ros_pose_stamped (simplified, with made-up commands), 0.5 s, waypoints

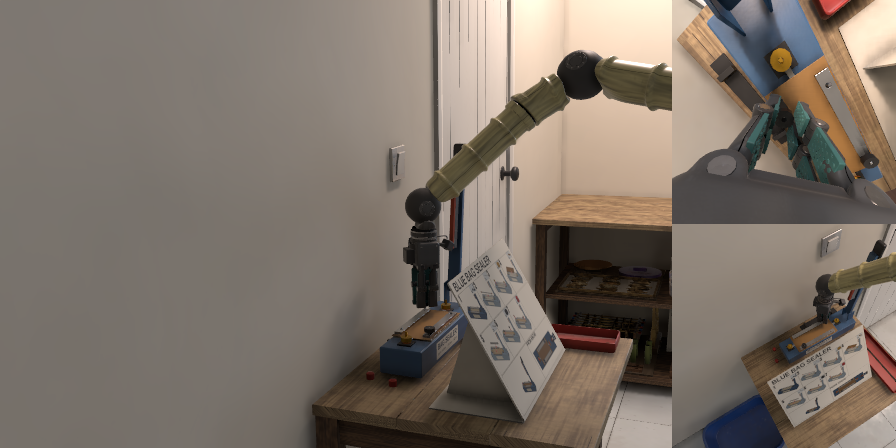R 689 -763 111, 0 0 -100, 8 100 0, 21. Base. Camera 1432 1053 691, -27 -94 -19, -96 28 -3
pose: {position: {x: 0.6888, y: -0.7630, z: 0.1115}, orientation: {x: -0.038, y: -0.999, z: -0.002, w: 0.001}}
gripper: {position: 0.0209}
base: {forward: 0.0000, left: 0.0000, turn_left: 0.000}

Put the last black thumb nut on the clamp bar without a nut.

pose: {position: {x: 0.6881, y: -0.7627, z: 0.1096}, orientation: {x: -0.038, y: -0.999, z: -0.001, w: 0.005}}
gripper: {position: 0.0155}
